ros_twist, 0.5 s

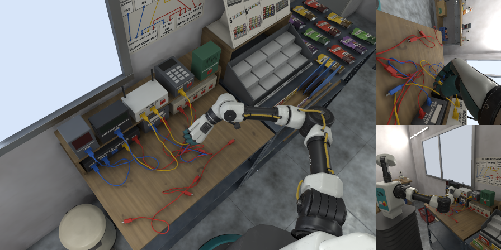R 473 -395 955, 61 -3 -79, 4 100 0, 0, tips 16 38 122, 17 55 123, 6 44 73, -10 40 65, -21 39 59. Base. Camera 329 121 1967, 14 -49 -86, -94 -35 5

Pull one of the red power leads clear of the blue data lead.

twist: {linear: {x: -0.082, y: -0.044, z: -0.020}, angular: {x: -0.05, y: 0.38, z: 0.56}}
gripper: {position: 0.007}
thumb: {thumb_x: -0.002, thumb_y: -0.016, thumb_z: 0.005}
index: {index_x: -0.002, index_y: 0.016, index_z: 0.005}
middle: {middle_x: 0.001, middle_y: 0.000, middle_z: 0.002}
ring: {ring_x: 0.000, ring_y: 0.000, ring_z: 0.000}
little: {little_x: -0.001, little_y: 0.000, little_z: 0.002}
cmd_vel: {linear: {x: 0.000, y: 0.000}, angular: {z: 0.000}}
